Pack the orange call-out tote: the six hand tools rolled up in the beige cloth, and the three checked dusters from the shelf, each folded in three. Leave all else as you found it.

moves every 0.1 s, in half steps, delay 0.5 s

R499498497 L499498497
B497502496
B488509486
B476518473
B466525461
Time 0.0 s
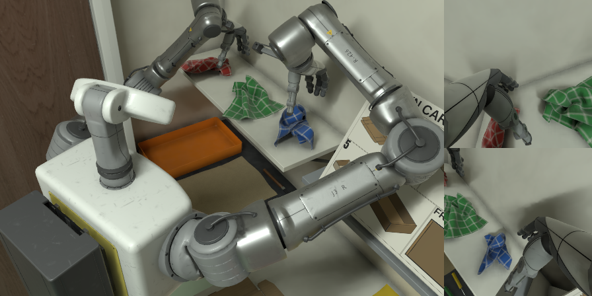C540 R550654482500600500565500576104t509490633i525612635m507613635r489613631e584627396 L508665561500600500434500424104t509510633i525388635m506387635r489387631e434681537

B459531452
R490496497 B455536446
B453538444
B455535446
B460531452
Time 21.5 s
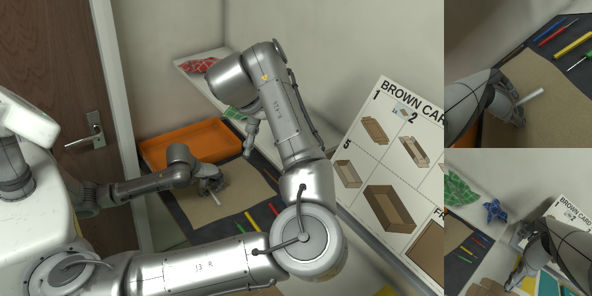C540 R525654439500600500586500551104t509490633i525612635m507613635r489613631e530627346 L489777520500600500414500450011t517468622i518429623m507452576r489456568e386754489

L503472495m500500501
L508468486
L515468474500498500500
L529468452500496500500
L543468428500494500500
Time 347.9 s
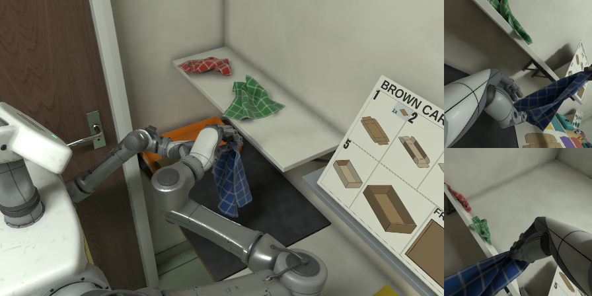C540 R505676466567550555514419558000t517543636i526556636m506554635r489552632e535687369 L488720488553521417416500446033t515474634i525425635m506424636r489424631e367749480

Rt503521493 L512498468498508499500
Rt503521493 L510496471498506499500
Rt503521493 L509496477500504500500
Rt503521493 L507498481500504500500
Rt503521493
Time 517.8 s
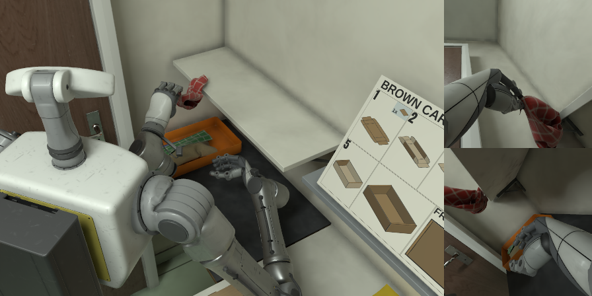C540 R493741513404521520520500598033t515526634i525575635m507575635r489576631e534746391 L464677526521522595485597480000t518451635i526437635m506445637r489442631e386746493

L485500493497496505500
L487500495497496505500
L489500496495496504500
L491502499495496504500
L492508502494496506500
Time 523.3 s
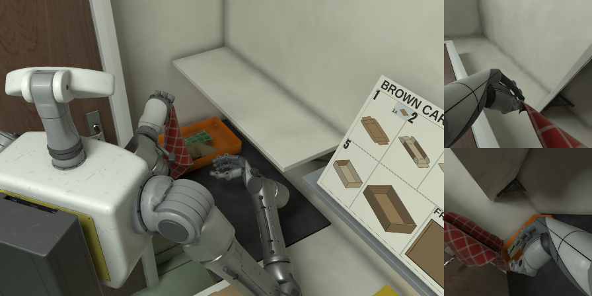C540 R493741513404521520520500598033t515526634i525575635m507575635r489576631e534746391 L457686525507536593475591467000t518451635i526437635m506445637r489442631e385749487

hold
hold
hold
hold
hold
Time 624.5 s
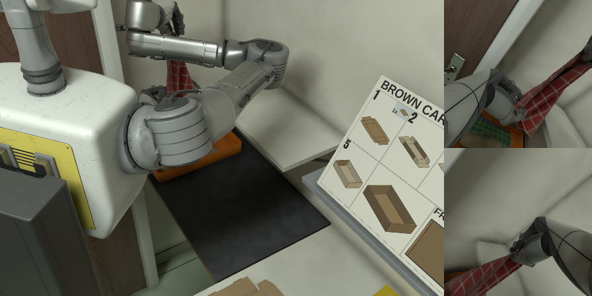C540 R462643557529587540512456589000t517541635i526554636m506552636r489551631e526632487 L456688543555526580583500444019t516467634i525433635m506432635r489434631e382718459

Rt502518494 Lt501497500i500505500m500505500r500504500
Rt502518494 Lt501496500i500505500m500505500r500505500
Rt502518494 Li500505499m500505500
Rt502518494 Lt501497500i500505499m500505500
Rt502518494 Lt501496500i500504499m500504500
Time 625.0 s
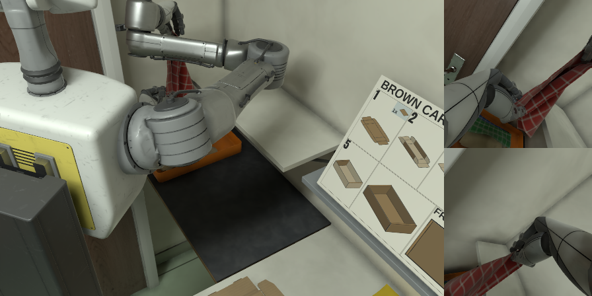C540 R462643557529587540512456589000t517541635i526554636m506552636r489551631e526632487 L456688543555526580583500444005t516462634i525441635m506440635r489444632e382718459

Rt502518494
Rt502518494 Lt501494500
Rt502518494 Lt500496499i499501500
Rt502518494 Lt501491497i498505498m500504498
Rt502518494 Lt502485495i497509497m500506497
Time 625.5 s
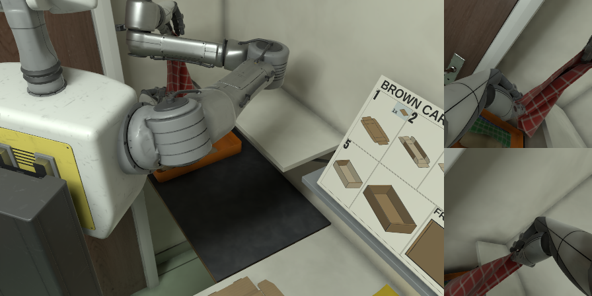C540 R462643557529587540512456589000t517541635i526554636m506552636r489551631e526632487 L456688543555526580583500444000t517459635i526446635m506447636r489448632e382718459

Rt502518494 Lt502483494i497510496m500507497
Rt502518494 Lt502483494
Rt502518494 Lt502483494
Rt502518494 Lt502483494
Rt502518494 Lt502483494
Rt502518494 Lt502483494
Rt502518494 Lt502483494
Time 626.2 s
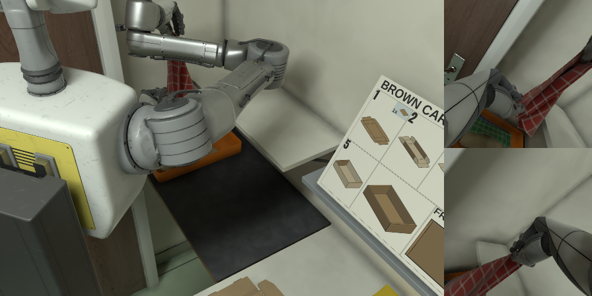C540 R462643557529587540512456589000t517541635i526554636m506552636r489551631e526632487 L456688543555526580583500444000t517458635i525447636m507447636r489448632e382718459

Rt502518494 Lt502483494
Rt502518494 Lt502483494
Rt502518494 Lt502483494
Rt502518494 Lt502483494
Rt502518494 Lt502483494
Rt502518494 Lt502483494
Rt502518494 Lt502483494
Rt502518494 Lt502483494
Rt502518494 Lt502483494
Rt502518494 Lt502483494
Rt502518494 Lt502483494
Rt502518494 Lt502483494
Rt502518494 Lt502483494
Rt502518494 Lt502483494
Rt502518494 Lt502483494
Rt502518494 Lt502483494
Rt502518494 Lt502483494
Rt502518494 Lt502483494
Rt502518494 Lt502483494
Rt502518494 Lt502483494
Rt502518494 Lt502483494
Rt502518494 Lt502483494
Rt502518494 Lt502483494
Rt502518494 Lt502483494
Rt502518494 Lt502483494
Rt502518494 Lt502483494
Rt502518494 Lt502483494
Rt502518494 Lt502483494
Rt502518494 Lt502483494
Rt502518494 Lt502483494
Rt502518494 Lt502483494
Rt502518494 Lt502483494
Rt502518494 Lt502483494
Rt502518494 Lt502483494
Rt502518494 Lt502483494
Rt502518494 Lt502483494
Rt502518494 Lt502483494
Rt502518494 L498496496t502483494
R498498499500498500500t502518494 L492494493499502502500t502483494
R497498501498496499500t502518494 L490494489500504504500t502483494
R496500500498494499500t502518494 L488494488500504504500t502483494
R496498500500494500500t502518494 L488492488500504504500t502483494
R498498499500494500500t502518494 L487490487499504506500t502483494
R498498499498494499500t502518494 L487492487499504506500t502483494e485500510
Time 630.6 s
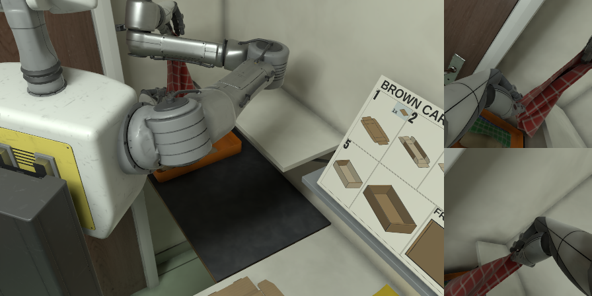C540 R462643557528587540512456589000t517540635i526554636m506552636r489551631e526632487 L456687543555526580582500443000t517458635i525447635m507447636r489448632e382718459

R497500501498492499500t502518494 L485492486499504506500t502483494e479498520
R496500502498492499500t502518494 L485490486499504506500t502483494e477498523
R497500501498494499500t502518494 L485490486499506506500t502483494e478496522
R496500500497494501500t502518494 L485490486500504507500t502483494e479498515
R496498500499492502500t502518494 L485490486500504507500t502483494
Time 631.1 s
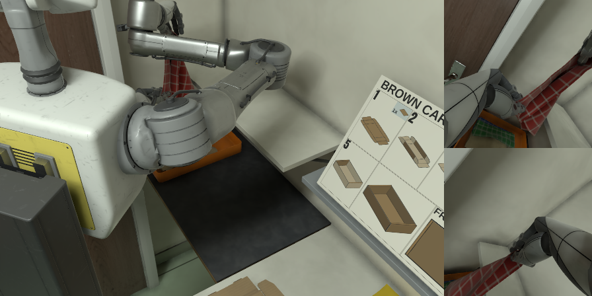C540 R462643558527588540507457590000t517540635i526554636m506552636r489551631e527631486 L453686540556530577580504440000t517458635i525447635m507447637r489448632e378719458

R496498500500492500500t502518494 L484490488499504509500t502483494
R498498499500494500500t502518494 L484490488499504509500t502483494e493504489
R496500500498494499500t502518494 L483488490500504507500t502483494e493504489
R496500500498494499500t502518494 L483486490502506508500t502483494e487500499
R496498500500494500500t502518494 L481486489504506509500t502483494
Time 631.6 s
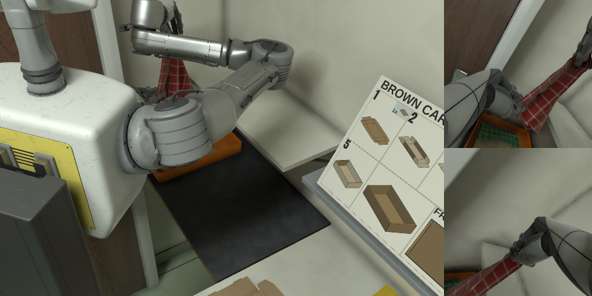C540 R461643559524588540500459591000t517540635i526554636m506552636r489551631e529631485 L448684537558534574577509436000t517458635i525447635m507447637r489448632e371718462

R496500500500494500500t502518494 L480484490504506509500t502483494
R496500500500492500500t502518494 L480484490503506511500t502483494
R497500501499492502500t502518494 L480484490503506511500t502483494
R496500500499494502500t502518494 L482484491504504509500t502483494
R496500500500494500500t502518494 L482484491504504509500t502483494
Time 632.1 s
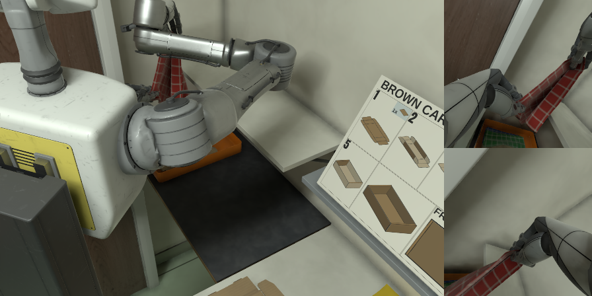C540 R460644559522589541494459591000t517540635i526554636m506552636r489551631e530631485 L444681534558538572572515433000t517458635i525447635m507447637r489448632e368719461

R496498500500494500500t502518494 L484484492504506509500t502483494
R497498498500496500500t502518494 L486486492502506508500t502483494
R497500498500496500500t502518494 L488488493503504507500t502483494
R498500499500496500500t502518494 L490490494501502505500t502483494
Rt502518494 L493494496t502483494
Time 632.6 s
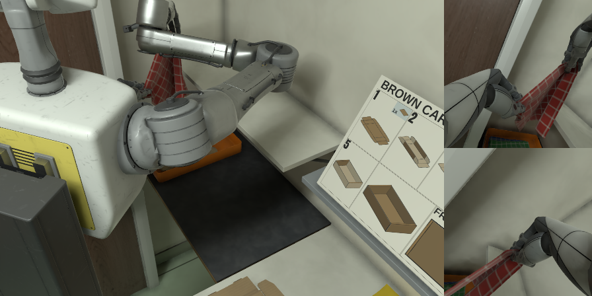C540 R459644560519589541489460591000t517540635i526554636m506552636r489551631e531632484 L439677532558542570567524430000t517458635i525447635m507447637r489448632e363718463

Rt502518494 Lt502483494
R499498497t502518494 Lt502483494
Rt502518494 Lt502483494
Rt502518494 Lt502483494
Rt502518494 Lt502483494
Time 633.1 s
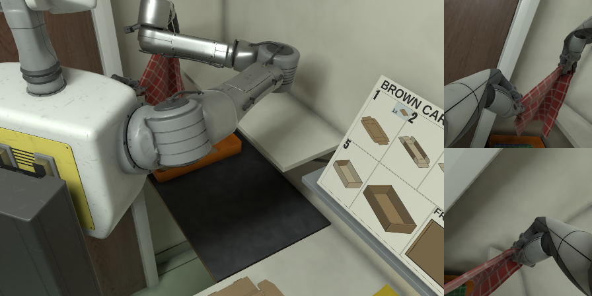C540 R458645561518589542486460591000t517540635i526554636m506552636r489551631e532632483 L436675531558544569563529428000t517458635i525447635m507447637r489448632e360718464

Rt502518494 Lt502483494
Rt502518494 L500498496t502483494
Rt502518494 Lt502483494
Rt502518494 Lt502483494
Rt502518494 Lt502483494
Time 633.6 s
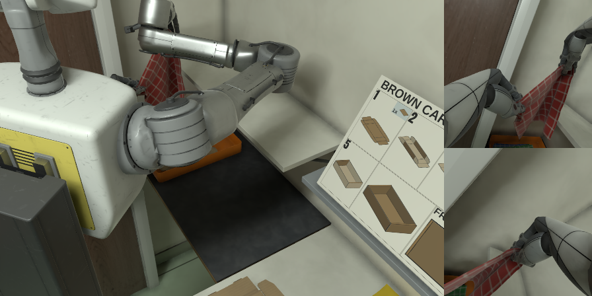C540 R458645561518589542486460591000t517540635i526554636m506552636r489551631e532632483 L436675531558544569563529428000t517458635i525447635m507447637r489448632e360718464

Rt502518494 Lt502483494
Rt502518494 Lt502483494
Rt502518494 Lt502483494
Rt502518494 Lt502483494
Rt502518494e495514501 Lt502483494
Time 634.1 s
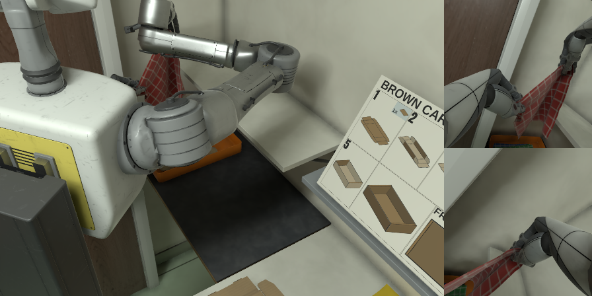C540 R458645561518589542486460591000t517540635i526554636m506552636r489551631e532632483 L436674531558544569563528428000t517458635i525447635m507447637r489448632e360718464

Rt502518494e480558502 Lt502483494
R499498497t502518494e458598503 Lt502483494
Rt502518494e443612501 Lt502483494
Rt502518494e433608499 Lt502483494
Rt502518494e423600496 Lt502483494
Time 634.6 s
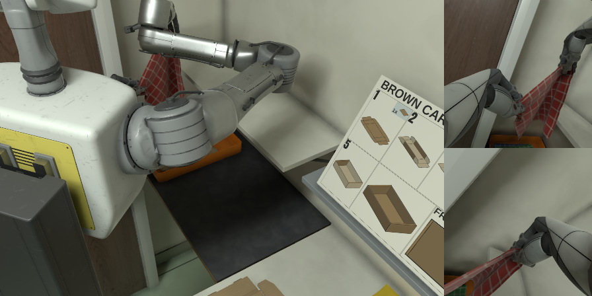C540 R458644561518589542486460591000t517540635i526554636m506552636r489551631e532633483 L436675531558544569563528428000t517458635i525447635m507447637r489448632e360718464

Rt502518494e413592494 Lt502483494
R498498496t502518494e407582491 Lt502483494
Rt502518494e401572490 Lt502483494
Rt502518494e426548491 Lt502483494
Rt502518494 Lt502483494
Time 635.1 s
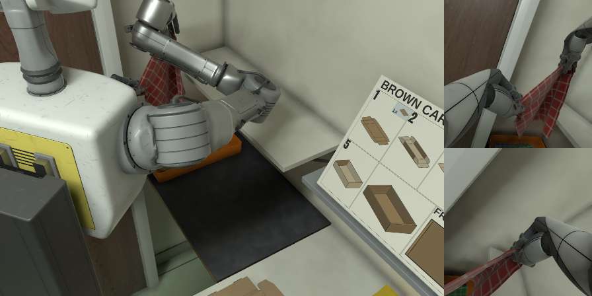C540 R458644561517589541486461591000t517540635i526554636m506552636r489551631e517660484 L436675531558544569564528428000t517458635i525447635m507447637r489448632e360718464

Rt502518494 L502498497t502483494
Rt502518494 Lt502483494
Rt502518494 Lt502483494
Rt502518494 Lt502483494
R499498497t502518494 Lt502483494
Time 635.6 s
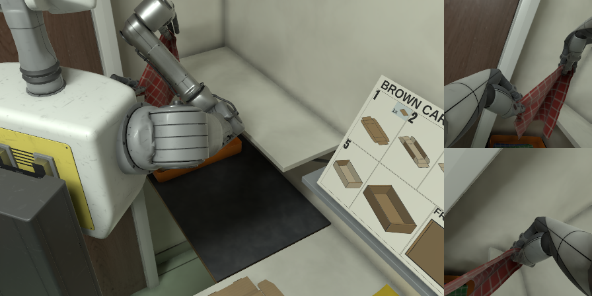C540 R458645560518589541486461591000t517541635i526554636m506552636r489551631e497675482 L436674531558544569564528428000t517458635i525447635m507447637r489448632e360718464

Rt502518494 Lt502483494
Rt502518494 Lt502483494
Rt502518494 Lt502483494
Rt502518494 Lt502483494
Rt502518494 Lt502483494
Rt502518494 Lt502483494
Rt502518494 Lt502483494
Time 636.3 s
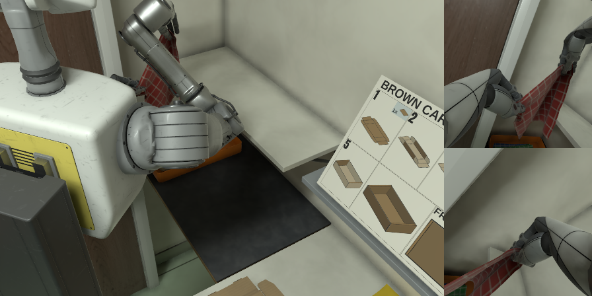C540 R458645561518589542486460591000t517541635i526554636m506552636r489551631e497675482 L436675531558544569563528428000t517458635i525447635m507447637r489448632e360718464

Rt502518494 Lt502483494
Rt502518494 Lt502483494
Rt502518494 Lt502483494
Rt502518494 Lt502483494
Rt502518494 Lt502483494
Rt502518494 Lt502483494
Rt502518494 Lt502483494
Rt502518494 Lt502483494
Rt502518494 Lt502483494
Rt502518494 Lt502483494
Rt502518494 Lt502483494
Rt502518494 Lt502483494
Rt502518494 Lt502483494
Rt502518494 Lt502483494
Rt502518494 Lt502483494
Rt502518494 Lt502483494
Rt502518494 Lt502483494
Rt502518494 Lt502483494
Rt502518494 Lt502483494
Rt502518494 Lt502483494
Rt502518494 Lt502483494
Rt502518494 Lt502483494
Rt502518494 L501500498t502483494e497500510
R499506497t502518494e498510499 L501508498t502483494e497506510
R499520497t502518494e498522499 L499520497t502483494e497520505
R501532498t502518494e500534500 L500530496t502483494e501534503
R502540497t502518494e501542498 L500540496t502483494e499540502
R502550497t502518494e503548495 L501550498t502483494e493542496
R499550497t502518494e503548495 L501550498t502483494e491542495
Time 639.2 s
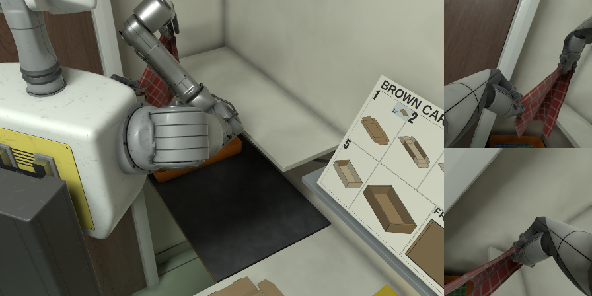C540 R458645561518589542486460591000t517541635i526554636m506552636r489551631e497675482 L436675531558544569564528428000t517458635i525447635m507447637r489448632e360718464

R499540497t502518494e500540500 L499540497t502483494e497540501
R500534496t502518494e499538502 L500536496t502483494e501540503
R502536497t502518494e500540500 L499538497t502483494e501540503
R501540498t502518494e500542500 L501540498t502483494e499540502
R501538498t502518494e502540501 L501538498t502483494e501540503
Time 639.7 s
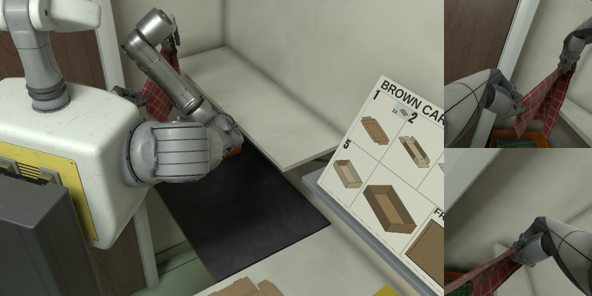C540 R458657561518589542486460591000t517541635i526554636m506552636r489551631e497687481 L436687531558544569563528428000t517458635i525447635m507447637r489448632e358728464

R499538497t502518494e502538501 L500538496t502483494e501540503
R500538496t502518494e502540501 L500538496t502483494e499540502
R500538496t502518494e500540500 L499538497t502483494e499540502
R501536498t502518494e502538501 L499538497t502483494e501540503
R501536498t502518494e502538501 L501538498t502483494e501540503
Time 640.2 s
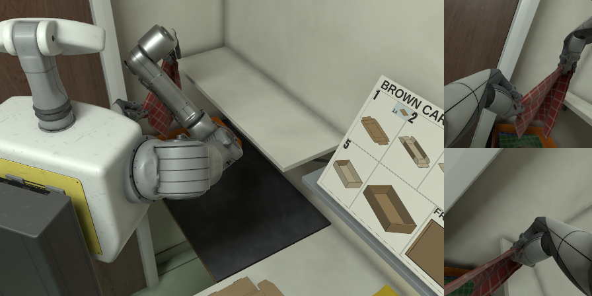C540 R458667561518589542486460591000t517541635i526554636m506552636r489551631e497696481 L436697531558544569563528428000t517458635i525447635m507447637r489448632e358737464

R501538498t502518494e500540500 L501538498t502483494e501540503
R500538496t502518494e500540500 L501538498t502483494e501540503
R500534496t502518494e501538503 L500534496t502483494e502540504
R501526498t502518494e499532506 L500526496t502483494e508540510
R501514498t502518494e499520506 L499514497t502483494e507526509
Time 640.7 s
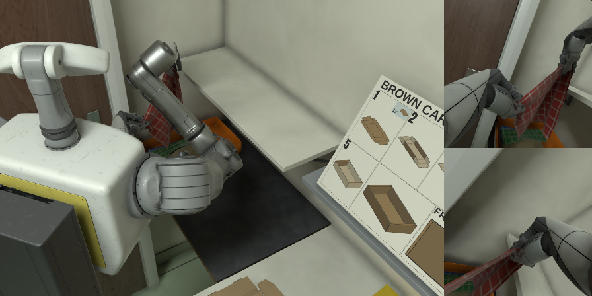C540 R458679561518589542486460591000t517541635i526554636m506552636r489551631e497709481 L436709531558544569563528428000t517458635i525447635m507447637r489448632e358750464

Rt502518494 Lt502483494
Rt502518494 Lt502483494
Rt502518494 Lt502483494
Rt502518494 Lt502483494
Rt502518494 L501500498t502483494
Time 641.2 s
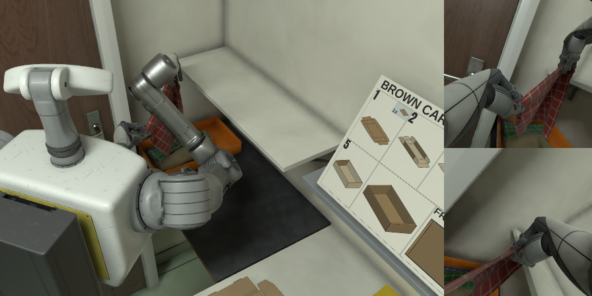C540 R458687561518589542486461591000t517541635i526554636m506552636r489551631e497717482 L436717531558544569563528428000t517458635i525447635m507447637r489448632e360760465

Rt502518494 Lt502483494
Rt502518494 Lt502483494
Rt502518494 Lt502483494
Rt502518494 Lt502483494
Rt502518494 Lt502483494
Rt502518494 Lt502483494
Rt502518494 Lt502483494
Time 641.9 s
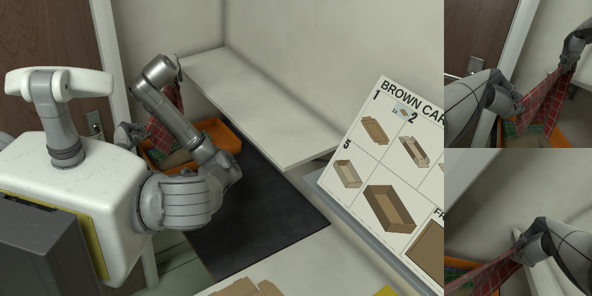C540 R458687561518589542486460591000t517541635i526554636m506552636r489551631e497717482 L436717531558544569563528428000t517458635i525447635m507447637r489448632e360760465

Rt502518494 Lt502483494
Rt502518494 Lt502483494
Rt502518494 Lt502483494
Rt502518494 Lt502483494
Rt502518494 Lt502483494
Rt502518494 Lt502483494
Rt502518494 Lt502483494
Rt502518494 Lt502483494
Rt502518494 Lt502483494
Rt502518494 Lt502483494
Rt502518494 Lt502483494
Rt502518494 Lt502483494
Rt502518494 Lt502483494
Rt502518494 Lt502483494
Rt502518494 Lt502483494
Rt502518494 Lt502483494
Rt502518494 Lt502483494
Rt502518494 Lt502483494
Rt502518494 Lt502483494
Rt502518494 Lt502483494
Rt502518494 Lt502483494
Rt502518494 Lt502483494
Rt502518494 Lt502483494
Rt502518494 Lt502483494
Rt502518494 Lt502483494
Rt502518494 Lt502483494
Rt502518494 Lt502483494
Rt502518494 Lt502483494
Rt502518494 Lt502483494
Rt502518494 Lt502483494
Rt502518494 Lt502483494
Rt502518494 Lt502483494
Rt502518494 Lt502483494
Rt502518494 Lt502483494
Rt502518494 Lt502483494
Rt502518494 Lt502483494
Rt502518494 Lt502483494
Rt502518494 Lt502483494
Rt502518494 Lt502483494
Rt502518494 Lt502483494
Rt502518494 Lt502483494
Rt502518494 Lt502483494
Rt502518494 Lt502483494
Rt502518494 Lt502483494
Rt502518494 Lt502483494
Rt502518494 Lt502483494
Rt502518494 Lt502483494
Rt502518494 Lt502483494
Rt502518494 Lt502483494
Rt502518494 Lt502483494
Rt502518494 L499498497502500501500t502483494
R500502496504496500500t502518494e517504494 L498498496501498505500t502483494
R501506494508492502500t502518494e532510486 L494498494501498510500t502483494
R504510493510490503500t502518494e537514480 L493496491501498510500t502483494
R506510494511488504500t502518494e543516475 L492496490502496513500t502483494
R504514493513486505500t502518494e551518470 L489496491501494514500t502483494
R502516492513484505500t502518494e544524466 L490496494502496515500t502483494
R504518493515484507500t502518494e533532461 L491496492502496515500t502483494
R504516493515484507500t502518494 L489496491501494517500t502483494
R505516491516484508500t502518494 L489496491501494517500t502483494
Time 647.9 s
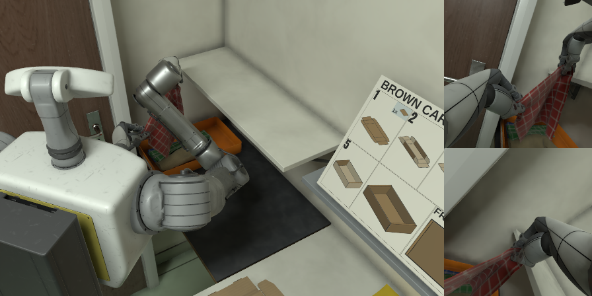C540 R458689560514587548481455587000t517541635i526554636m506552636r489551631e502719479 L434717530554547570563533429000t517458635i525447635m507447637r489448632e360760466

R505516491515486509500t502518494 L490496494501494517500t502483494
R504518493515486509500t502518494 L491496495501494517500t502483494
R504518493515488509500t502518494 L491496495503494518500t502483494
R504520493517488510500t502518494 L492494493503496518500t502483494
R505520491518488513500t502518494 L494496494501496517500t502483494e506494517
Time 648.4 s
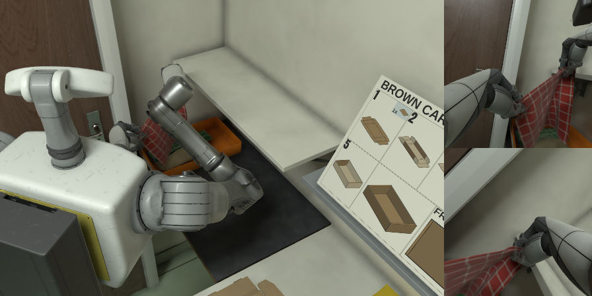C540 R458693559501579561471442576000t517541635i526554636m506552636r489551631e513728468 L431716529541554573560545433000t517458635i525447635m507447637r489448632e361759467

R507522492518488513500t502518494 L493496496501494517500t502483494
R507522492518488513500t502518494 L495494497503494518500t502483494
R507524492520488514500t502518494 L495494497502494520500t502483494
R507524492520488514500t502518494 L495494497502494520500t502483494
R507524492520488514500t502518494 L495494497502494520500t502483494
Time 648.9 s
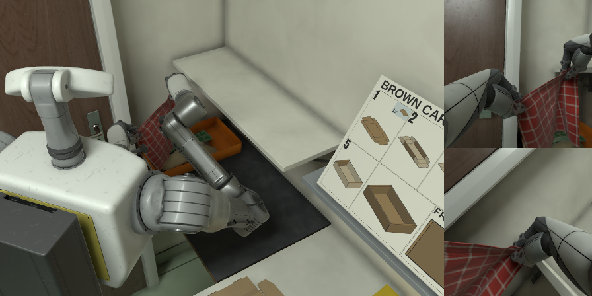C540 R459698558487569571469429563000t517541635i526554636m506552636r489551631e516738455 L428716528528558576555555437000t517458635i525447635m507447636r489448632e363759470

R506522494521490512500t502518494 L495494497502494520500t502483494e511502497
R506522494521490512500t502518494 L495496497503494518500t502483494e515506483
R506520494520490514500t502518494 L497494498503494518500t502483494
R507516497520490514500t502518494 L498492499503494518500t502483494
R505514499518490513500t502518494 L497494501501496517500t502483494
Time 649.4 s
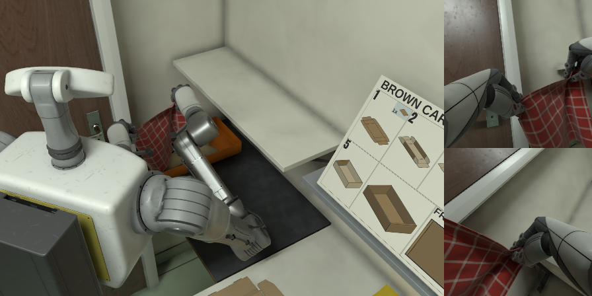C540 R460704557471553580472416546000t517541635i526554636m506552636r489551631e517746441 L426715528513560579547566442000t517458635i525447635m507447636r489448632e365758473

R507512500518490513500t502518494 L498494503501496517500t502483494
R506510501518492513500t502518494 L500492504502496515500t502483494
R509508505518492513500t502518494 L505490508502496515500t502483494
R512508507517492515500t502518494 L510490511502496515500t502483494
R517508510515492514500t502518494 L512488514501496514500t502483494
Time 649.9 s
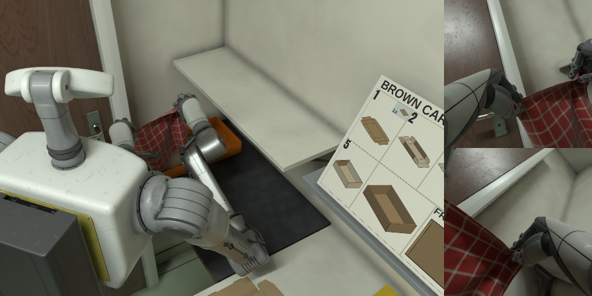C540 R462708556459536584479407529000t517541635i526554636m506552636r489551631e515750434 L425714528500560580539574445000t517458635i525447635m507447636r489449632e368758472

R521506512515494514500t502518494 L513488517501496514500t502483494
R522504513515494514500t502518494e496494519 L515488518501496514500t502483494
R522504511513494513500t502518494 L518490517502498513500t502483494
R521504512511496509500t502518494 L518490517501498510500t502483494
R521502512509496508500t502518494 L516490516500498507500t502483494
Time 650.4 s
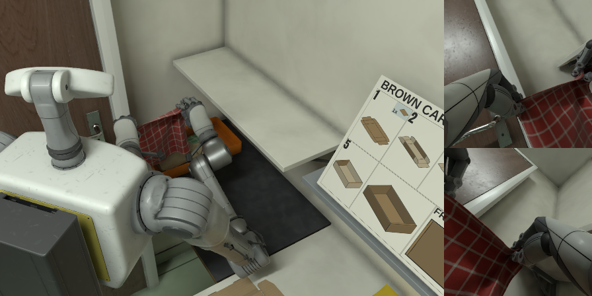C540 R465710558448514585491401511000t517541635i526554636m506552636r489551631e516750433 L426711531487557581529580448000t517458635i525447635m507447636r489449632e372756477

R519500511t502518494 L516492516501498505500t502483494
R519498511503498502500t502518494 L514494515501498505500t502483494
R521498512503498502500t502518494 L517494515t502483494e512488519
R521498515503498502500t502518494 L519494516501500503500t502483494
R521498515503500502500t502518494 L520496517501498503500t502483494
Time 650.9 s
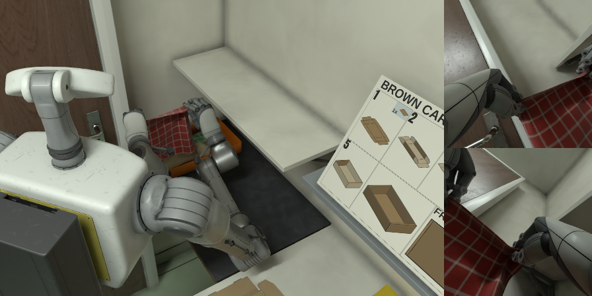C540 R470711561444500583500400500000t517541635i526554636m506552636r489551631e516748437 L430709536478555581522583449000t517458635i525447635m507447636r489449632e376754482

R520498517503500502500t502518494 L520496517501498503500t502483494
R520498517t502518494 L520494517t502483494
R520496517502498501500t502518494 L520494517502500501500t502483494
R520498514502498501500t502518494 L519496516502500501500t502483494
R520498514502500501500t502518494 L517496515501500503500t502483494
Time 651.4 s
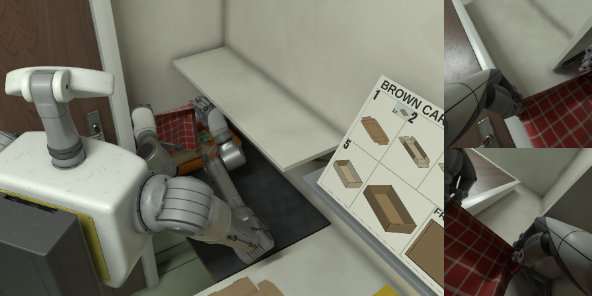C540 R477711565442495582503400496000t517541635i526554636m506552636r489551631e519744442 L436708541474553581519585450000t517458635i525447635m507447636r489449632e382750486

R516496512502500501500t502518494 L515496514t502483494
R514498511t502518494 L514496511502500501500t502483494
R511498509t502518494 L509496508t502483494
R508498507502500501500t502518494 L506496506t502483494
Rt502518494 L503498502500500500500t502483494
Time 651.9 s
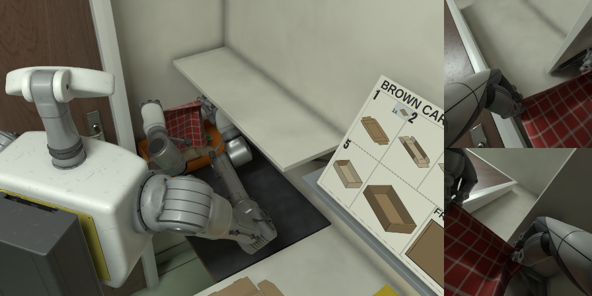C540 R482711569441493581504400494000t517541635i526554636m506552636r489551631e521741446 L441707546473552581518585451000t517458635i525447635m507447636r489449632e386749488

R498498499500500500500t502518494 Lt502483494
Rt502518494 Lt502483494
Rt502518494 Lt502483494
Rt502518494 Lt502483494
Rt502518494 Lt502483494
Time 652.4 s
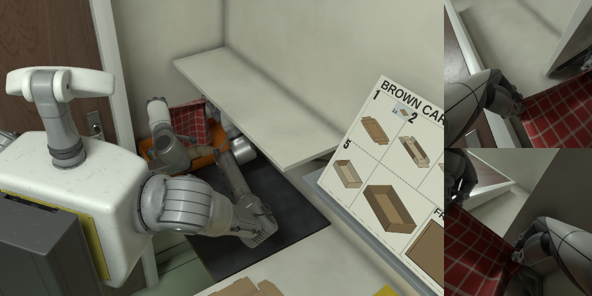C540 R486711572441491580505400493000t517541635i526554636m506552636r489551631e521738450 L445707549472551581517586452000t517458635i525447635m507447636r489449632e389747490

R496496500t502518494 L496498500t502483494
Rt502518494 Lt502483494
Rt502518494 Lt502483494
Rt502518494 Lt502483494
Rt502518494 Lt502483494
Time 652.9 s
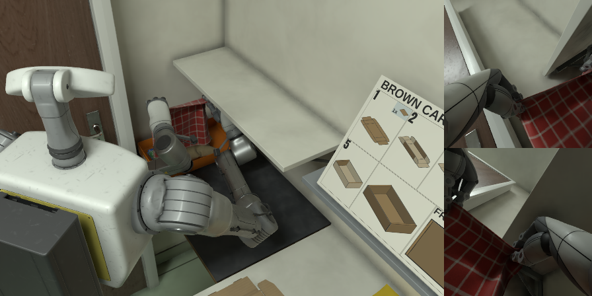C540 R486711572441491580505400493000t517541635i526554636m506552636r489551631e521738450 L445706549472551581517586452000t517458635i525447635m507447636r489449632e389747490

Rt502518494 Lt502483494
Rt502518494 Lt502483494
Rt502518494 Lt502483494
Rt502518494 Lt502483494
Rt502518494 Lt502483494
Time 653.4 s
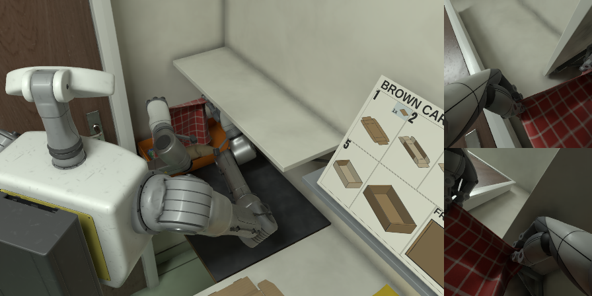C540 R485711572441491580505400493000t517541635i526554636m506552636r489551631e521738450 L444706549472551581517586452000t517458635i525447635m507447636r489449632e389747490

Rt502518494 Lt502483494
Rt502518494 Lt502483494
Rt502518494 Lt502483494
Rt502518494 Lt502483494
Rt502518494 Lt502483494
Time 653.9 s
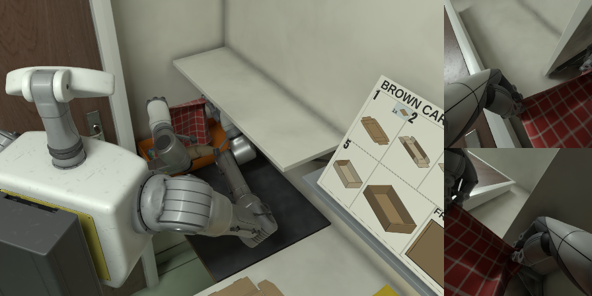C540 R485711572441491580505400493000t517541635i526554636m506552636r489551631e521738450 L444706549472551581517586452000t517458635i525447635m507447636r489449632e389747490

Rt502518494 Lt502483494
Rt502518494 Lt502483494
Rt502518494 Lt502483494
Rt502518494 Lt502483494
Rt502518494 Lt502483494
Rt502518494 Lt502483494
Rt502518494 Lt502483494
Rt502518494 Lt502483494
R498498499t502518494 Lt502483494
R496498502t502518494 L496498502t502483494
R495498509t502518494 L495498509500498500500t502483494
R493498515t502518494 L492498514t502483494e495494513
R492498516t502518494 L492498516502498501500t502483494
R492498516498500499500t502518494 L491498518t502483494
R491496518t502518494 L490500520502498501500t502483494
R491496518t502518494 L491498518t502483494
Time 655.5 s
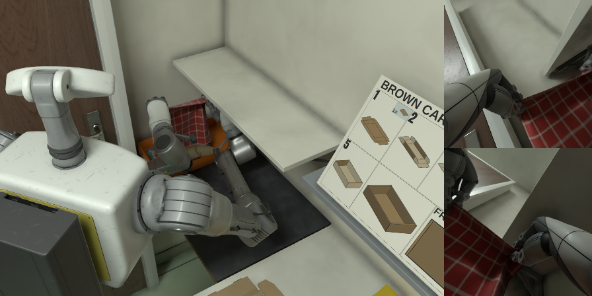C540 R485711573441491580505400493000t517541635i526554636m506552636r489551631e521738451 L444706550471551581518586452000t517458635i525447635m507447636r489449632e389747490

R491498518t502518494 L491498518500498500500t502483494
R490498517499500497500t502518494 L489498519t502483494
R490496517t502518494 L489498519503498499500t502483494
R491498515498500499500t502518494 L490498517t502483494
R491496515498500499500t502518494 L491500515500498500500t502483494
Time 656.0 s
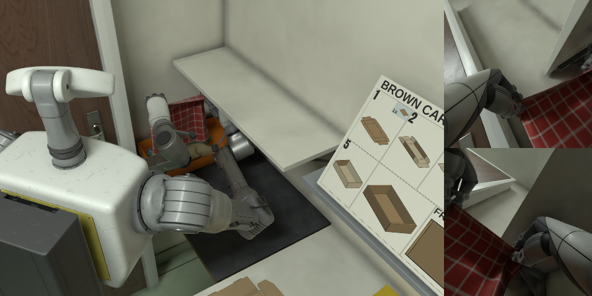C540 R484711578441492580505400494000t517541635i526554636m506552636r489551631e519736455 L443707555469550581518586453000t517458635i525447635m507447636r489449632e387746493

R491498515t502518494 L489500514t502483494
R491498515497502498500t502518494 L489500514t502483494
R489498514t502518494 L489502514t502483494
R489496514498500499500t502518494 L489502514t502483494
R491498515498500499500t502518494 L488502516500498500500t502483494
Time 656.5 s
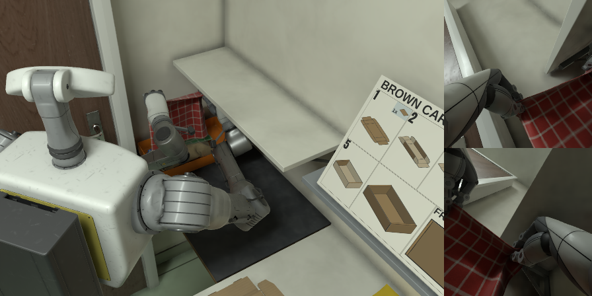C540 R482711583441493580504400495000t517541635i526554636m506552636r489551631e516733461 L440707560468550581519587454000t517458635i525447635m507447636r489449632e386745495

R492498514498500496500t502518494 L489502514t502483494
R491498511498500496500t502518494 L490502513t502483494
R491498511497500498500t502518494 L491504511t502483494
R491498511497500498500t502518494 L491504511t502483494e489496510
R492498509497500498500t502518494 L491504511t502483494
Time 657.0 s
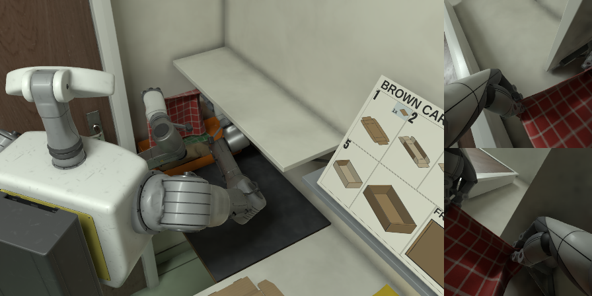C540 R479711589441495581503400497000t517541635i526554636m506552636r489551631e513730466 L438708565467550580519586454000t517458635i525447635m507447636r489449632e383744496

R492498509497502498500t502518494 L492504509t502483494
R492500509497502498500t502518494 L492504509t502483494
R493500508498500496500t502518494 L492504509t502483494
R495500509498500496500t502518494 L492504509t502483494
R493498508495502497500t502518494 L493506508t502483494
